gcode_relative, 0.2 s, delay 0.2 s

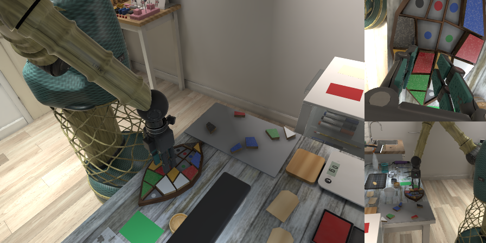R 571 -380 59, 0 0 -100, 90 -43 0, 38. Camera 867 -811 668, -34 68 -65, 93 36 -10

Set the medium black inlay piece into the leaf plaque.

G91 G1 X18.0 Y51.2 Z0.7 A-0.2 B0.0 C13.4 S37.9
